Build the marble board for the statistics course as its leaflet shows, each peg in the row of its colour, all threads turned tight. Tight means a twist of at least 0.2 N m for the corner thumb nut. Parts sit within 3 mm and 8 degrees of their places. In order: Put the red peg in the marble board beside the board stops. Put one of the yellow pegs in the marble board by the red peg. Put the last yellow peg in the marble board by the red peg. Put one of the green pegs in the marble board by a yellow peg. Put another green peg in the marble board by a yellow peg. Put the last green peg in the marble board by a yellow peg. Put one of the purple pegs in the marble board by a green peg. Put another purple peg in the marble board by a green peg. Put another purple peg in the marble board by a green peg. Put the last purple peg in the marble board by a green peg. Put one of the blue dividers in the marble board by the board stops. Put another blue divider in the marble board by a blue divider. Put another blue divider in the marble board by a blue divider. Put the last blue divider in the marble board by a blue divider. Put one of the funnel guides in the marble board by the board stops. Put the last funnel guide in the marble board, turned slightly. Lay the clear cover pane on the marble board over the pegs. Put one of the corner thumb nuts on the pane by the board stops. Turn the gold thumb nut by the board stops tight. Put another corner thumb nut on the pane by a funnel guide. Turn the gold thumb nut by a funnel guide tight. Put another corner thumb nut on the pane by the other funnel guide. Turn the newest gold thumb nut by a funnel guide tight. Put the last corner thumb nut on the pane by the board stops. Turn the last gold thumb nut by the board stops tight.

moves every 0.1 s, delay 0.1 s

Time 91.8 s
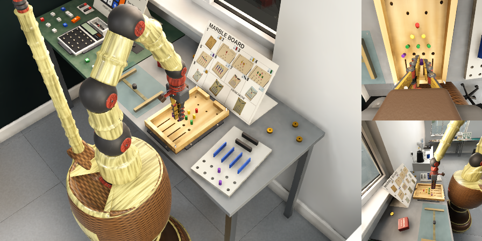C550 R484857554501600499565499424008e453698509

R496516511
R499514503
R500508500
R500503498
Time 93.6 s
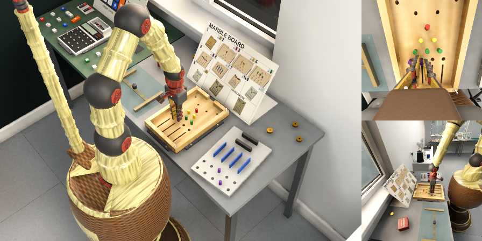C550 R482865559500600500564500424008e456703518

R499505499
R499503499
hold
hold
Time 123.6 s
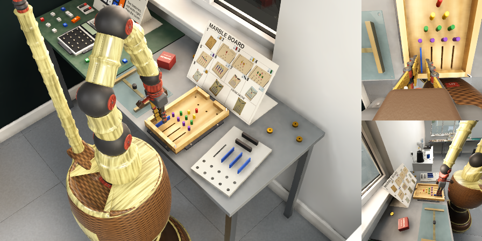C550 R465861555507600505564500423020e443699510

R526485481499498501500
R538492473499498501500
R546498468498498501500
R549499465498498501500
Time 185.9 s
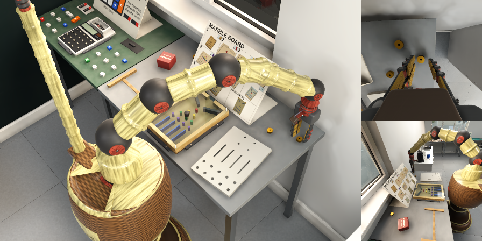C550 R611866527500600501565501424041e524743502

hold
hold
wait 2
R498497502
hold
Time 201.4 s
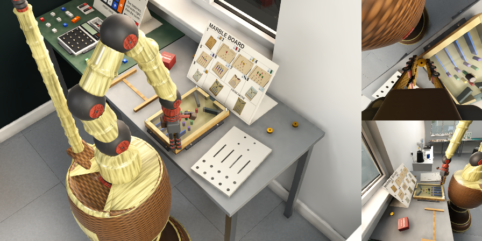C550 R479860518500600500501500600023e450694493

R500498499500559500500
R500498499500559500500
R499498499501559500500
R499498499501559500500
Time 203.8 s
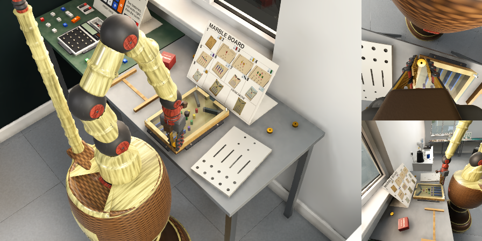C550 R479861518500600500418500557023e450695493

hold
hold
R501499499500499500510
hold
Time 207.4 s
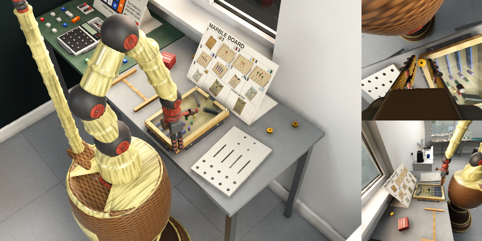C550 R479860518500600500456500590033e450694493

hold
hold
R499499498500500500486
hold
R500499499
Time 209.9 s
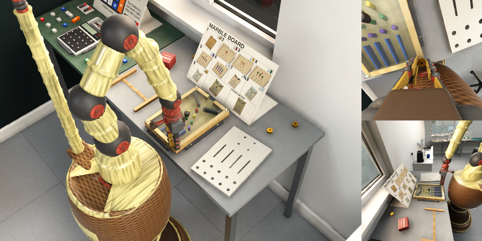C550 R479861518500600500523500403023e450695493

R500499500501559499500
R500499500501559500500
R500499500501559500500
R500499500501559500500
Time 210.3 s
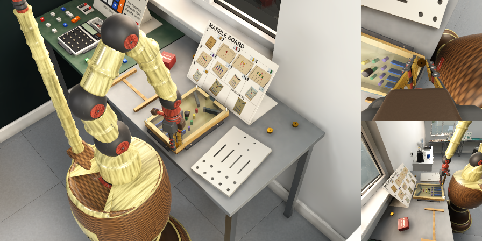C550 R479861518500600500447500415023e450695493

R500499500500559500500
R500499500500559500500
R500499499500559500500
R501499499501559500500
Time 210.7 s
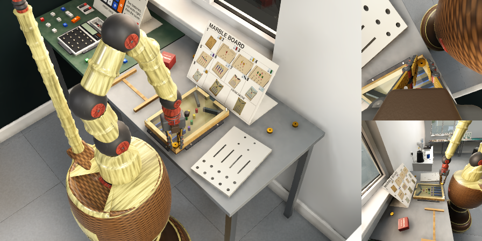C550 R479861518500600500400500500023e451694494

R501499499501555500500
R501499499500534500500
R501499499500512500500
hold
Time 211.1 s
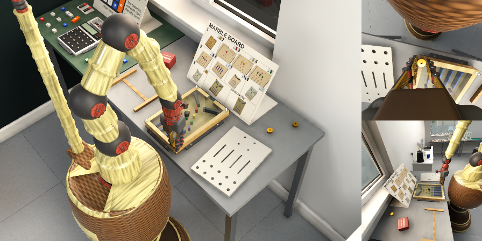C550 R479861518500600500420500559023e451694494

hold
R500499499
hold
R500499499500500500500
hold
R500499499500500500510
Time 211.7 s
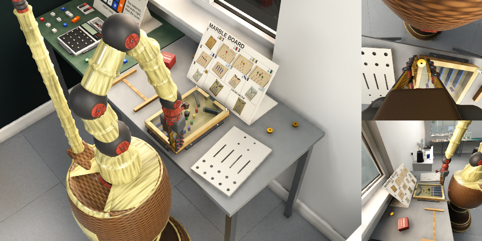C550 R479861518500600500420500560023e451694494

hold
R501499499500499500500
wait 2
R500499499500499499500
R499499499500489499500
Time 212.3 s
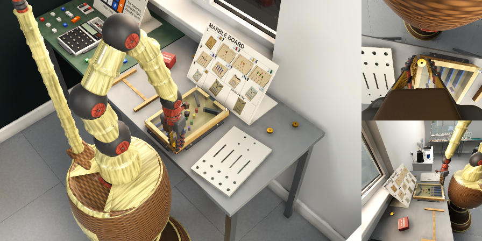C550 R480861518500600500420500559033e451694494

R499498499500467500500
R500498499500449500500
R500499499500442500500
R500499498500441500500
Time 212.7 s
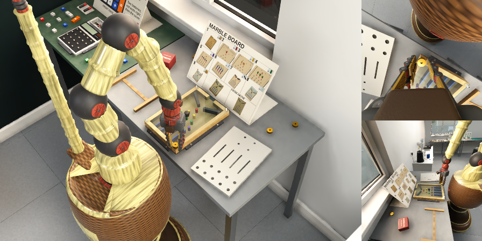C550 R479861518500600500402500519033e451694494

R500499499500441500500
R500499499500441500500
R500499499500441500500
R500498499500441500500
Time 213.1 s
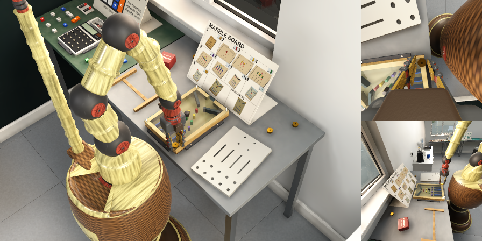C550 R479861518500600500424500435033e451694494

R500498499500441500500
R500499499500441500500
R500499499500441500500
R500499499500441499500
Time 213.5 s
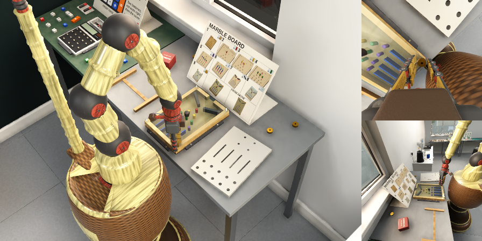C550 R479861518500600500503500400033e451694494

R500499499500441499500
R499499498500441500500
R500498499500442500500
R500498499500441500500
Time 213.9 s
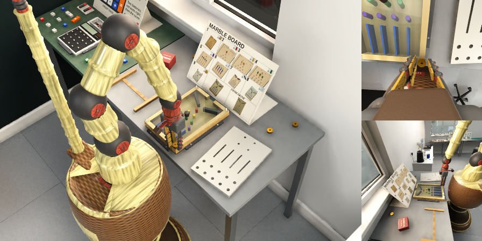C550 R479861518500600500580500440033e451694493

R500499499500441499500
R500499499500441499500
R499499499499441500500
R500499499499441500500
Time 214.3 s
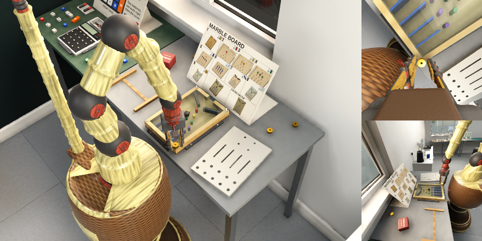C550 R479861518500600500593500536033e450695493

R500499498500441500500
R500499498500442500500
R499499499500442500500
R499499499500441500500
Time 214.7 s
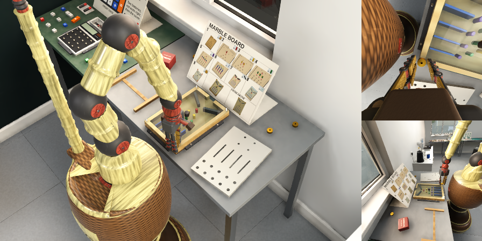C550 R479861518500600500541500591033e451695494

R500498499500441500500
R500498499501450500500
R500499499501473500500
hold
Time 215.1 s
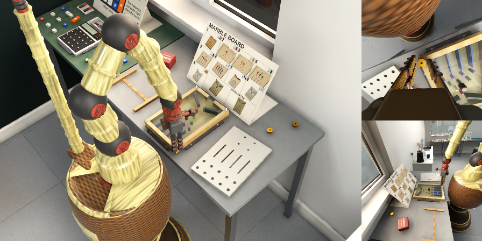C550 R479861518500600500455500589033e451694494

hold
R500498499500501500486
hold
hold
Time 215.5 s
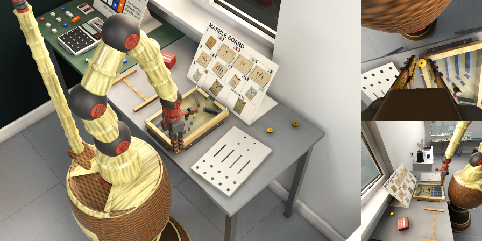C550 R479861518500600500454500589033e451694493

hold
R500499499500501500500
R500499499500506500500
R500499499500526500493
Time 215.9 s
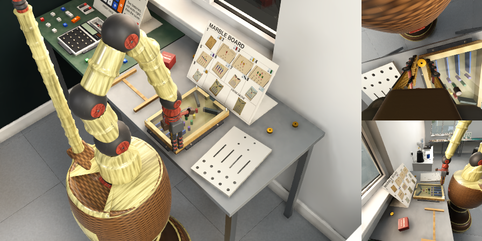C550 R479861518500600500454500589024e451694494

R500499499500547500500
R500499499500557500500
R500499499500559500500
R500499499500559500500
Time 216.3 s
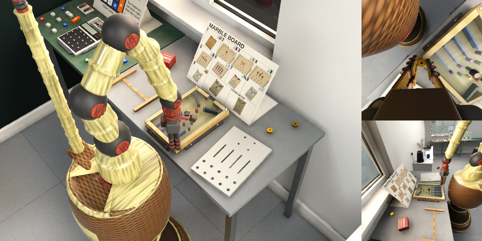C550 R479861518500600500512500599023e451694494

R500499499500559500500
R500499499500559500500
R500499499501559500500
R500499499501559500500
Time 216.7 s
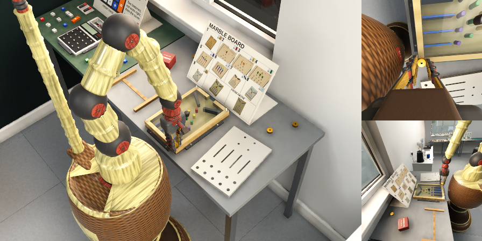C550 R479861518500600500585500552023e451694494

R500499499500559500500
R500499499500559500500
R500499499501559500500
R500499499501559500500
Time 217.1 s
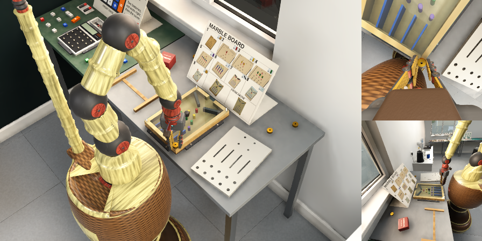C550 R479861518500600499590500456023e451694494

R500499499501559500500
R500499500501559500500
R500499500501559500500
R500499500501559500500
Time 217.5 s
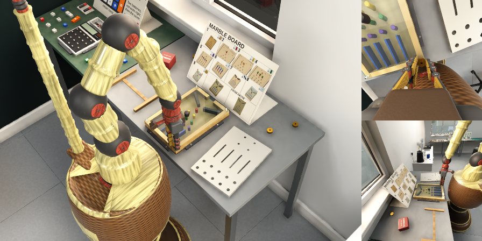C550 R479861518500600500532500405023e451694494

R500499500501559500500
R500499500501559500500
R500499499501559500500
R500499499501559500500
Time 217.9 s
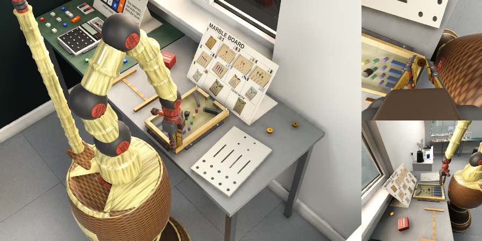C550 R479861518500600499447499415023e451694494

R500499499501560500500
R500499499501559500500
R501499499501559500500
R500499499500559500500
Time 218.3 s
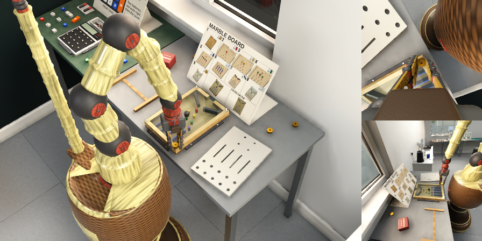C550 R479861518499600500400499500023e451694494

R500499499500555500500
R500499499500534500500
R500499499500512500500
hold
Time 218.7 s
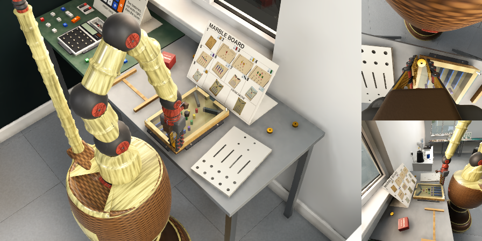C550 R479861518500600500419500559023e451694494

hold
R500499499500499500510
hold
hold
hold
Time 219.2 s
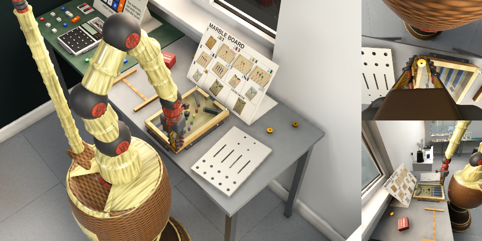C550 R479861518500600500420500560023e451694494

R500499499500499500500
R500499499500494500500
R500499499500474500500
R500499498500453499500
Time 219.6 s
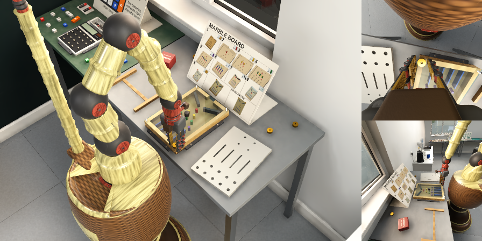C550 R479861518500600500415500552033e452694494

R500499498500443499500
R499498499500441500500
R500498499500441500500
R500499499500441500500
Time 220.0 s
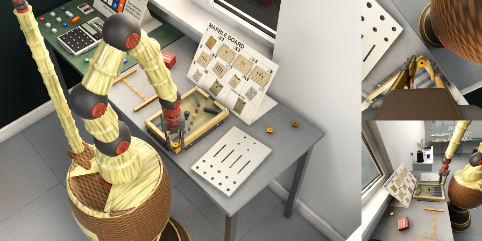C550 R479861518500600500402500481033e451694494

R500499499500441500500
R500499499500441500500
R500499499500441500500
R500498499499441500500
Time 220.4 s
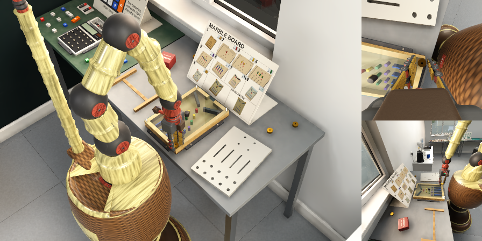C550 R479861518500600500453500411033e451694494

R500498499500441499500
R500499499500441500500
R500499499500441500500
R500499499500441500500
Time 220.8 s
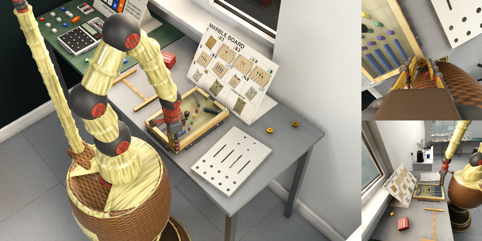C550 R479861518500600500550500414033e451694494

R500499499500441500500
R500498499500441499500
R500498499500441499500
R499499499500441500500
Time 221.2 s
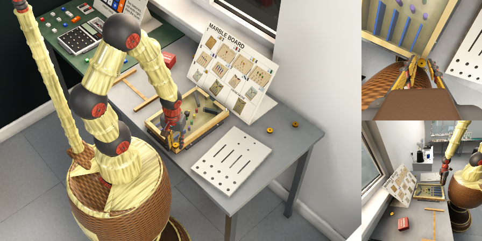C550 R479861518500600500599500485033e451694494

R500499499500441500500
R501499499500441500500
R500499499500441500500
R499499499500441499500
